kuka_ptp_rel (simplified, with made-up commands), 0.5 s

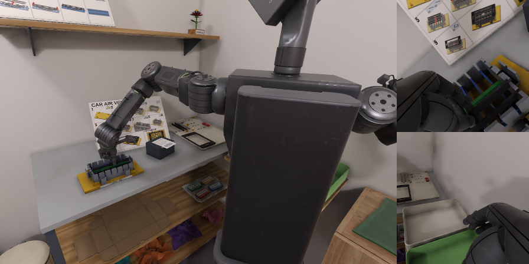R joints -40 68 65 140 106 -72 35, 324 -267 360, -11 51 -85, 98 18 -2, 81, tips 13 -10 103, 18 89 104, 3 90 105, -11 90 102, -24 88 86. L joints 99 50 125 105 -47 -65 -122, 139 634 80, 2 -8 -100, -60 -80 5, 0, tips 13 -34 105, 20 -47 106, 6 -46 106, -8 -35 53, -17 -34 48. Torso joints 785. Base. Camera -505 70 578, 89 24 -40, 28 -96 4

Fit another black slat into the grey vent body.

L: PTP_REL {A1 -2.04, A2 1.53, A3 3.42, A4 -3.63, A5 0.52, A6 2.41, A7 -0.01}
L: GRIP(0.0)
